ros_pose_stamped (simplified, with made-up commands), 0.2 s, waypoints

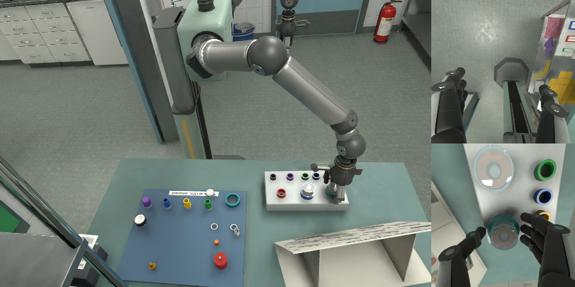R 536 -536 77, -2 4 -100, -2 100 4, 62, tips 0 -41 145, 23 39 146, 0 39 146, -23 38 147. L 381 155 236, 0 0 -100, 0 -100 0, 126, tips 0 76 145, 23 -74 147, 0 -74 147, -23 -74 147. Base. Camera 312 -1157 945, -19 68 -71, 98 14 -12
right_pose: {position: {x: 0.5363, y: -0.5356, z: 0.0770}, orientation: {x: 0.011, y: -1.000, z: -0.019, w: 0.008}}
right_gripper: {position: 0.0618}
right_thumb: {thumb_x: 0.0000, thumb_y: -0.0407, thumb_z: 0.1451}
right_index: {index_x: 0.0230, index_y: 0.0388, index_z: 0.1465}
right_middle: {middle_x: 0.0000, middle_y: 0.0388, middle_z: 0.1463}
right_ring: {ring_x: -0.0230, ring_y: 0.0383, ring_z: 0.1465}
left_pose: {position: {x: 0.3807, y: 0.1549, z: 0.2355}, orientation: {x: -1.000, y: -0.001, z: 0.001, w: 0.000}}
left_gripper: {position: 0.1261}
left_thumb: {thumb_x: 0.0000, thumb_y: 0.0757, thumb_z: 0.1449}
left_index: {index_x: 0.0230, index_y: -0.0740, index_z: 0.1466}
left_middle: {middle_x: 0.0000, middle_y: -0.0740, middle_z: 0.1466}
left_ring: {ring_x: -0.0230, ring_y: -0.0740, ring_z: 0.1465}
base: {forward: 0.0000, left: 0.0000, turn_left: 0.000}

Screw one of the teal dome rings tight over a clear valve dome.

right_pose: {position: {x: 0.5365, y: -0.5358, z: 0.0778}, orientation: {x: 0.240, y: -0.971, z: -0.023, w: 0.002}}
right_gripper: {position: 0.0617}
right_thumb: {thumb_x: 0.0000, thumb_y: -0.0411, thumb_z: 0.1450}
right_index: {index_x: 0.0230, index_y: 0.0388, index_z: 0.1462}
right_middle: {middle_x: 0.0000, middle_y: 0.0396, middle_z: 0.1462}
right_ring: {ring_x: -0.0230, ring_y: 0.0387, ring_z: 0.1468}
left_pose: {position: {x: 0.3806, y: 0.1549, z: 0.2357}, orientation: {x: -1.000, y: -0.001, z: 0.001, w: 0.000}}
